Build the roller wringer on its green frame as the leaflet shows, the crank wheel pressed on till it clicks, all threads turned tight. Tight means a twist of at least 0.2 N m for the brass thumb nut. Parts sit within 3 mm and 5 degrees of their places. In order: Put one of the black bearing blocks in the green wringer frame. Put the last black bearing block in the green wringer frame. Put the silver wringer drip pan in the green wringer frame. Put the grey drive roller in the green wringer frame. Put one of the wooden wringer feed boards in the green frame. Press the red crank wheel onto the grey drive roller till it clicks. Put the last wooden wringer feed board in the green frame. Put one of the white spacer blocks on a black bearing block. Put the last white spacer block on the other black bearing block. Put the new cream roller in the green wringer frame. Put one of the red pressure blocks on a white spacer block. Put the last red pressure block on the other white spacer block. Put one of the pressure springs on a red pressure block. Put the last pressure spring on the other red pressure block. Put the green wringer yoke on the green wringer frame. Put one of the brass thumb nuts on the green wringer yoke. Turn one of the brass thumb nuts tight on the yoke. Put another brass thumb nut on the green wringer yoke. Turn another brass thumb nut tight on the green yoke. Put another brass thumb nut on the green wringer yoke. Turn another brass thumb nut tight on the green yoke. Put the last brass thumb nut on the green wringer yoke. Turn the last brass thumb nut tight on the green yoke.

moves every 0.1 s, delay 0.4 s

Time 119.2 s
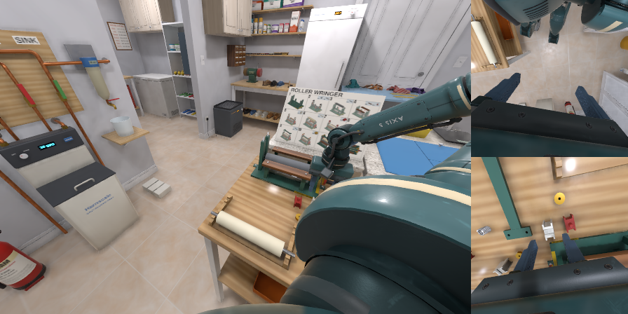C535 R573605347500600500411500545050e598500297 L439527253500600500422500437110e399487192 E461534

R500523499
R500517500
R500509500
hold
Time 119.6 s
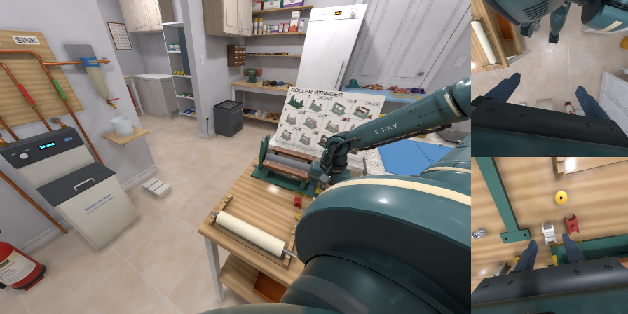C535 R574613347499600500412499547050e599504302 L439527253500600500422500437110e399487192 E461534

hold
R500500500500500500466
hold
hold
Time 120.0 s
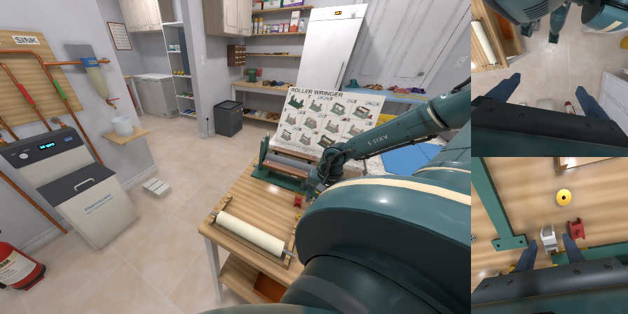C535 R574619347499600500412499547050e599507305 L439527253500600500422500437110e399487192 E461534

hold
hold
hold
hold
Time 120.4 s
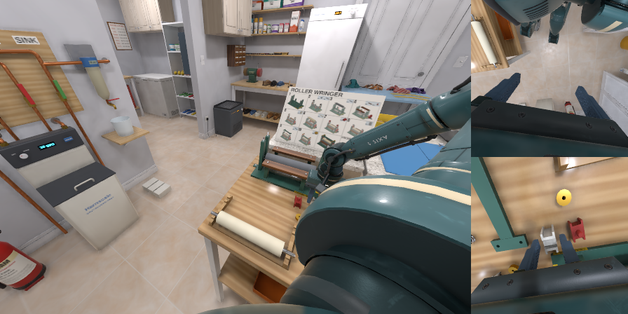C535 R574619347499600500412499547030e599507305 L439527253500600500422500437110e399487192 E461534

hold
R500486500
R500472500
R500457500
R500450500500501500500
R499446503500504499500
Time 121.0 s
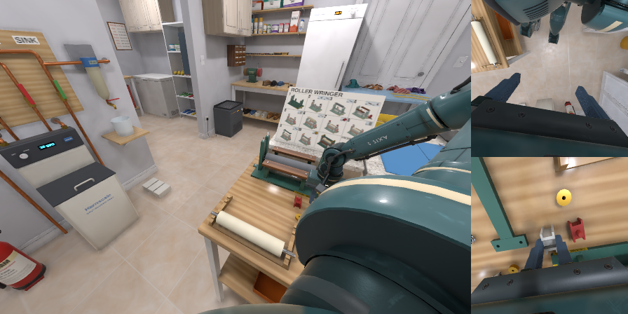C535 R574619346499600500412499547024e599506304 L439527253500600500422500437110e399487192 E461534

R497448506500508499500
R492458514500519500500
R487471521500529501500
R485483524500534500500e493500518
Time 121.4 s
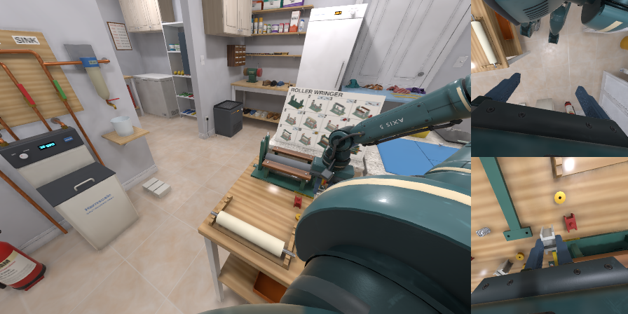C535 R574600347499600500412499548024e598497292 L439527253500600500422500437110e399487192 E461534

R485490525500535500500e492501521
R485492525500534501500e486498522
R485492525500534501500
R484492524501535500500
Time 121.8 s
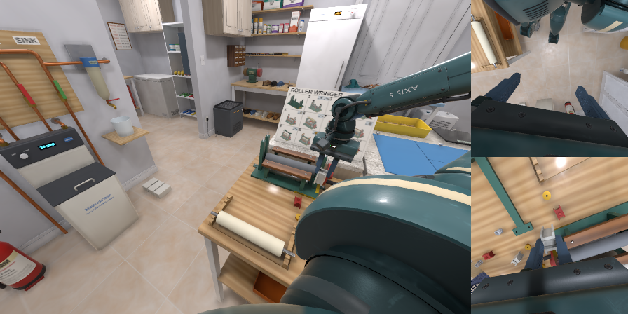C535 R570584353499600500431499573024e595493293 L439527253500600500422500437110e399486192 E461534

R484492524501535500500
R484492525501535500500e486501520
R485492525500535500500e486503520
R485493525500535500500e482501519
